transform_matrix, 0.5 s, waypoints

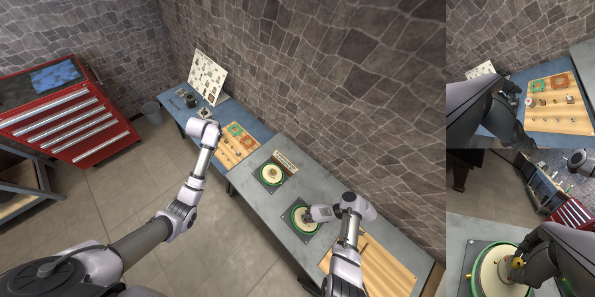R 423 -365 80, 0 0 -100, -42 91 0, 22, tips 15 28 125, 22 66 126, 5 65 126, -11 41 66, -27 38 59. L 605 223 243, 0 0 -100, -100 0 0, 96, tips 15 12 123, 26 -105 124, 5 -106 125, -16 -106 122, -40 -102 103. Base. Camera 221 23 897, 45 17 -88, 36 -93 0
right matrix: -0.908 -0.420 0.004 0.423 -0.420 0.908 0.001 -0.365 -0.004 0.000 -1.000 0.080; gripper: 0.022; thumb: 0.015 0.028 0.125; index: 0.022 0.066 0.126; middle: 0.005 0.065 0.126; ring: -0.011 0.041 0.066; little: -0.027 0.038 0.059
left matrix: 0.000 -1.000 0.000 0.605 -1.000 0.000 0.000 0.223 0.000 0.000 -1.000 0.243; gripper: 0.096; thumb: 0.015 0.012 0.123; index: 0.026 -0.105 0.124; middle: 0.005 -0.106 0.125; ring: -0.016 -0.106 0.122; little: -0.040 -0.102 0.103
base: 0.000 0.000 0.000

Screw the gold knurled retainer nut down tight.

right matrix: -0.995 0.102 -0.006 0.423 0.102 0.995 -0.005 -0.364 0.006 -0.006 -1.000 0.079; gripper: 0.004; thumb: 0.016 0.045 0.119; index: 0.022 0.058 0.123; middle: 0.005 0.058 0.123; ring: -0.011 0.041 0.060; little: -0.027 0.038 0.055
